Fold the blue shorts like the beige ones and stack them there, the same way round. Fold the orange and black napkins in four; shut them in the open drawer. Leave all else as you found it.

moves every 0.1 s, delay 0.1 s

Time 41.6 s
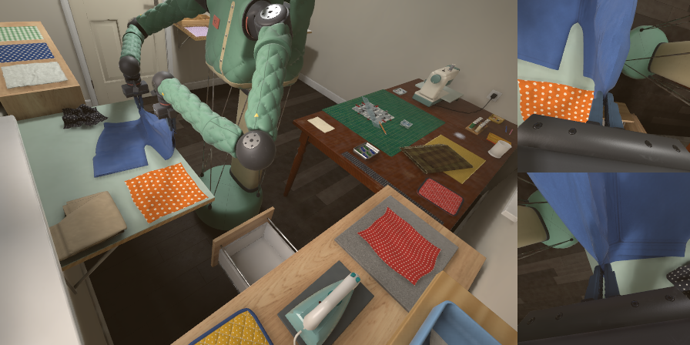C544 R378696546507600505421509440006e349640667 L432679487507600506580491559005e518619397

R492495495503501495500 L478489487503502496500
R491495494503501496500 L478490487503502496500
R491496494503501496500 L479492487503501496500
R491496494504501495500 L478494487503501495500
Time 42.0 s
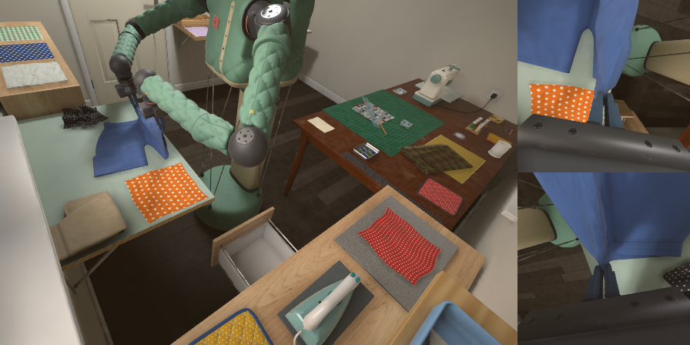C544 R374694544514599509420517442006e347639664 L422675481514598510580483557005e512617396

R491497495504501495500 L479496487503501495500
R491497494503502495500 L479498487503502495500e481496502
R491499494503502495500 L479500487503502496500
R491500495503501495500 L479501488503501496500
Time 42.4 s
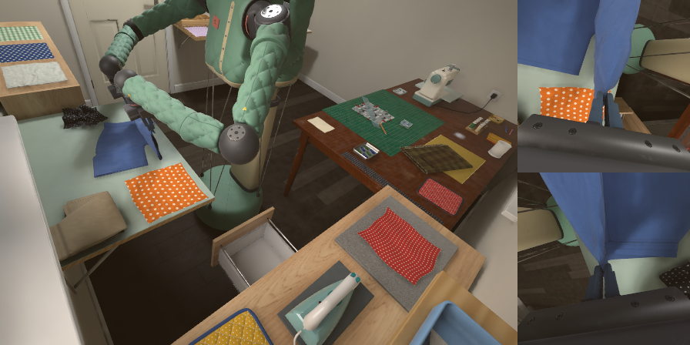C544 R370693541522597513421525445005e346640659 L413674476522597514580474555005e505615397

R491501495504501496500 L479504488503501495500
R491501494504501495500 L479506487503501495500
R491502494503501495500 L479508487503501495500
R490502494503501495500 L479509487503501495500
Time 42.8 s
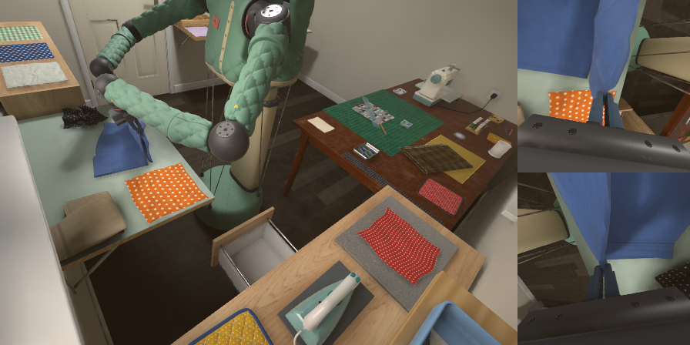C544 R366694539529594518422534448005e345641655 L404676470529594518578466552005e498615399

R490503494504502495500 L479510487503502495500
R490503494504502495500 L480511488504502496504
R491504494503501495500e494499483 L480512488504501495500
R492504494503501495500e492495483 L481513488503501495500
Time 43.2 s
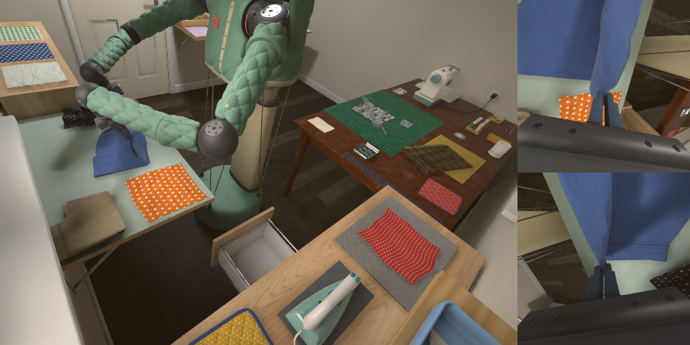C544 R361696536536591522424542451005e344642650 L394680465536590523577457548005e490618402

R492504495503501496500e492494483 L483513489503501496500
R492504495504501496500e493496482 L483513489503501496500
R492505495503501495500e495500482 L485514490502501496500
R492506495503501495500e497502482 L484515491502501496500
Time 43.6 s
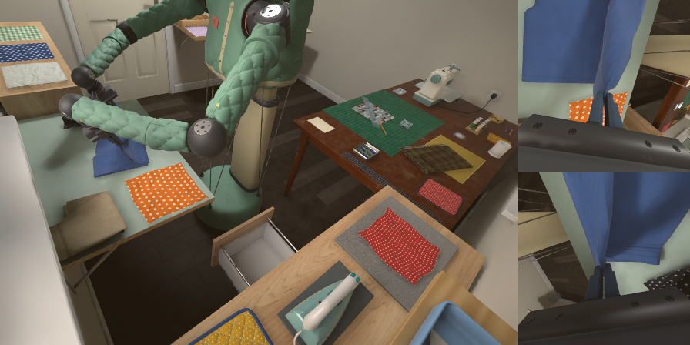C544 R357698534542587526426550454005e341639646 L386686460543586527574450545005e482620405

R493507495503500496500e495498482 L485517491502500495500
R493507495503500496500e492492480 L486518491502500495500
R493508495502500496500e494496481 L487521491502500496500
R493509496502500496500 L488521492502500497500
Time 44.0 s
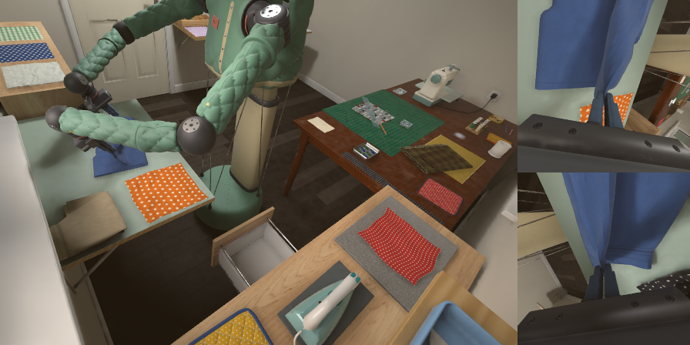C544 R354702532548582529429557457005e339637640 L379694456549582529570443542005e474623410

R495508497502500497500 L491518494502500497500
R497504497501500498500 L494512495501500498500
R500501498501500499500 L497506498
L500500500500500500500
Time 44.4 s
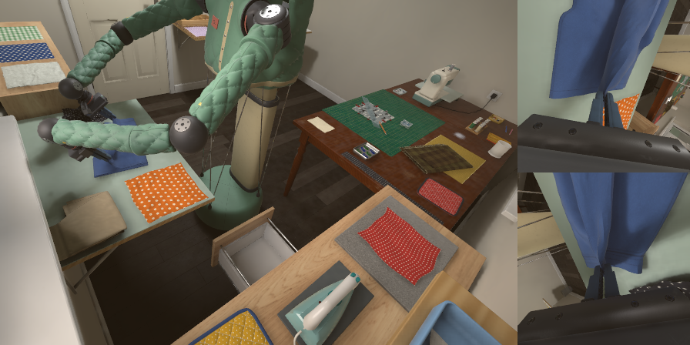C544 R351706530552579531432561459005e339638637 L375702453553579532567438541005e468626415

L502498500
hold
R501499500
hold
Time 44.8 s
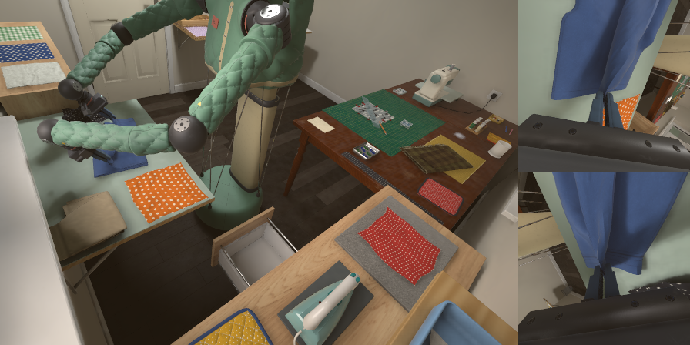C544 R351706530553579532432561459005e339638636 L374702453553579532567438541005e467627416

hold
hold
hold
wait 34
R499499499501500498500e497498489 L498500497
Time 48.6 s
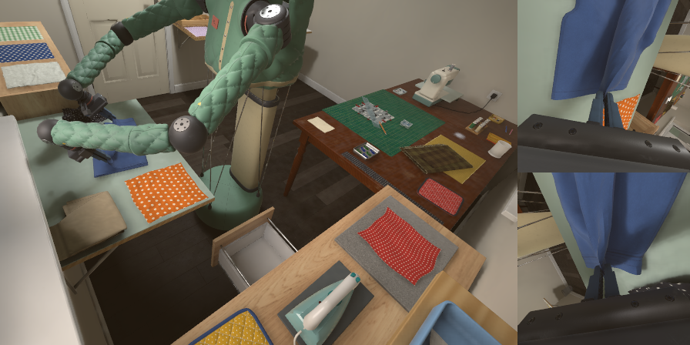C544 R351706530553579532432561459005e339638636 L374702453553579532567438541005e467627416

R496500498502500497500e495495485 L495501495500500501500e487498507
R493500496502500496500e495495481 L492502493
R493501496502500496500e495496480 L492503492499500502500
R495503497503500495500e495496479 L493506493
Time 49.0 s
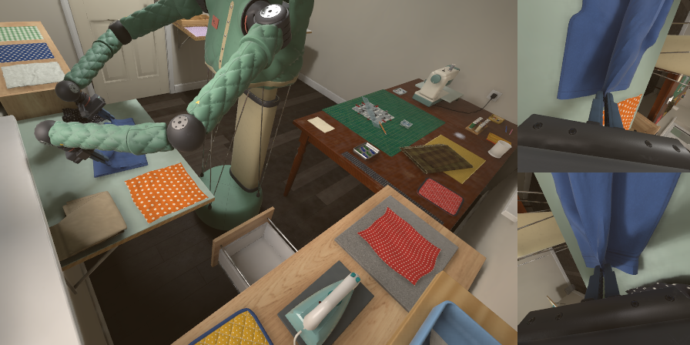C544 R349706529556576533435565460005e337636633 L372703451552579532568439541005e465626416

R496503498503500496500e496496480 L495507494499500501500
R497504498502499497500e497497480 L496509496499500501500
R498505499502500497500e498498482 L497510497
R499505500502500498500e499501484 L499510498499500501500
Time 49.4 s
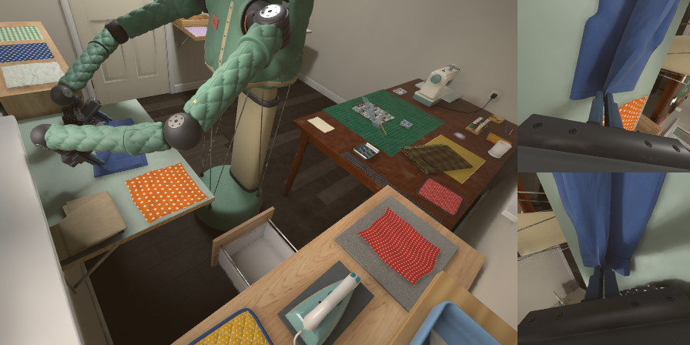C544 R346708528560571536439570463005e336634628 L369707448551580531569440541005e463626418

R500504500501500498500e501504486 L499507499
L501504499
hold
L502499500
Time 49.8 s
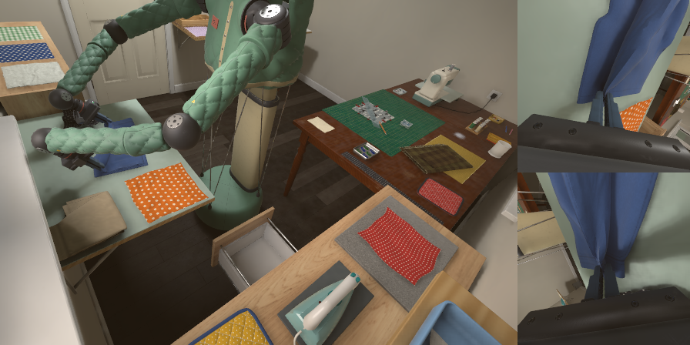C544 R346711528562569537441572464005e335634626 L368711448550581530569441542005e462627419

hold
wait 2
R501498500501500500531 L501498500500500500531
hold
R501497500 L501497500
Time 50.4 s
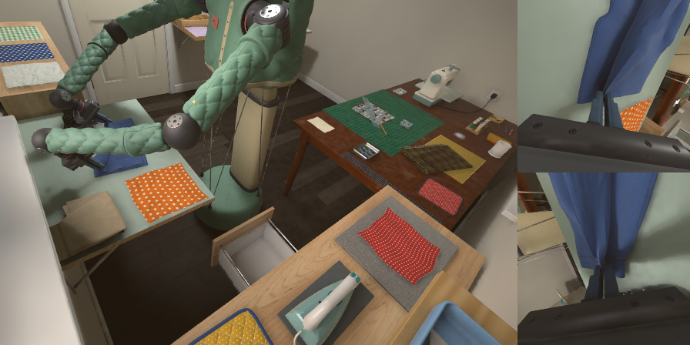C544 R346711528562569537441572464011e335634626 L368711448550581530569441542005e462627419

R501496499 L501497500
R500496499500500501500 L501497500
R500496499 L500497499
R501496500
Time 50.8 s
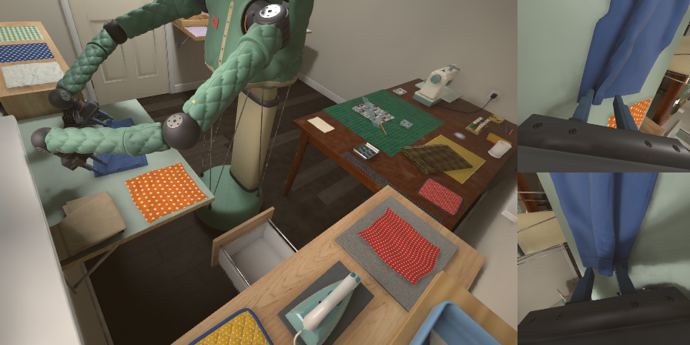C544 R346710527562569538441572464036e335633626 L368710448550581530569441542036e462627419

R501496500 L501497500
hold
R501497499 L501497500
hold
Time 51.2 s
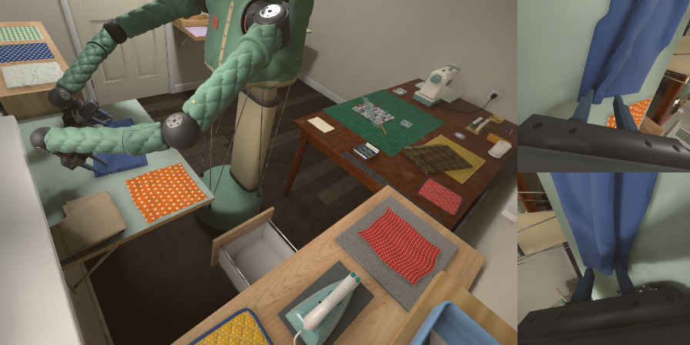C544 R345709527562569537441572464036e335633626 L368710448550581530569441542036e462627419

hold
hold
R502495500498500504500 L502496502499500503500
R502491499496500507500 L502493503497500507500
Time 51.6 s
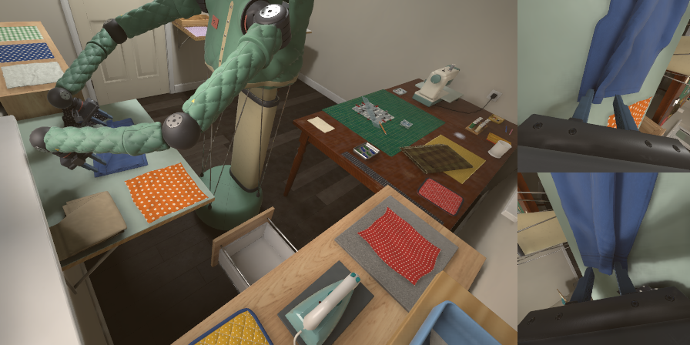C544 R345709527561570537440572464036e335633626 L368709448550581530569441542036e462627419

R503488499494500510500 L503490505495500509500
R503488499493500513500 L503488506494500511500
R504488498492500514500 L502489507494500512500
R504489498492500513500 L502491506494499512500
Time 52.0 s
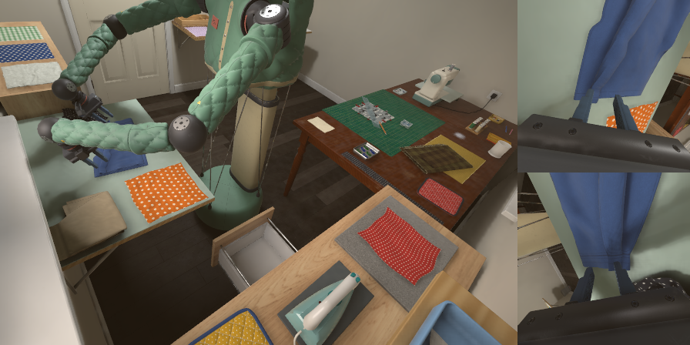C544 R346705527549582531430558458036e334630632 L368706450538589524577455546036e467625415

R504492498492500513500 L502493507494500511500
R504493497492500513500 L502494507493500511500
R505495497493500513500e498494506 L502496508493500512500
R505496497493499514500 L503497508494500512500
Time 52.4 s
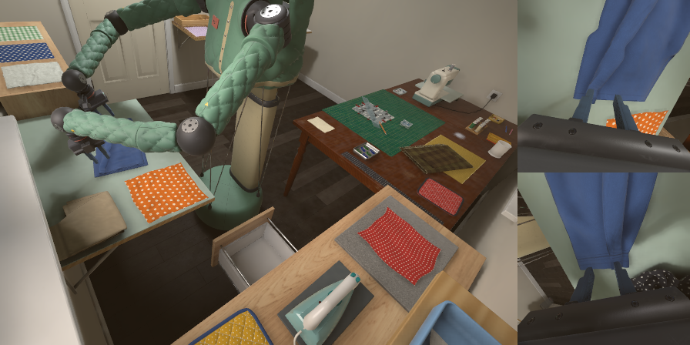C544 R347702526533592520421539452036e333626638 L368703453523596514582473550036e474623410

R506498497492500514500 L503499509494500511500e507499496
R508500497491500514500 L502500510494500511500
R509502497492500513500 L501501511494500511500
R510503497492500513500 L502502511494500510500
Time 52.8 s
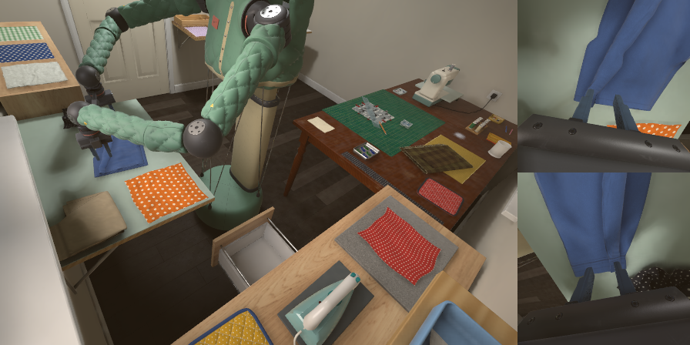C544 R350702525514599509416516449036e333624643 L369703457507600505585491551036e479622407

R510504497492500513500 L502503511494500510500
R509505496492500513500 L502504510493500511500
R508506496492500513500 L502506508493500511500
R507507497492500513500 L502507506494500510500
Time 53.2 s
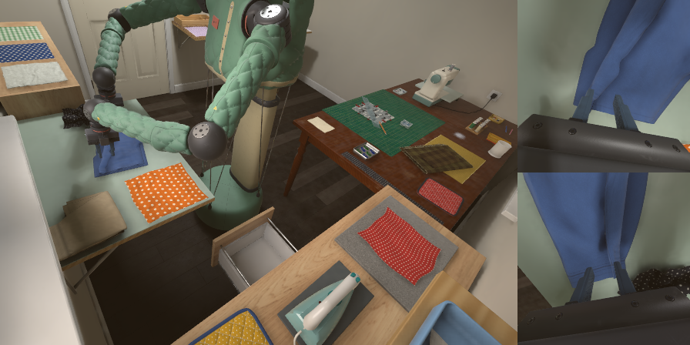C544 R353704523495600497415494448036e335626647 L369705461492600495585510551036e483624407

R505509498494500509500 L501509503496500507500
R501512498497500506500 L500510501498500505500
R499513498 L498511499
R499512498 L499510499
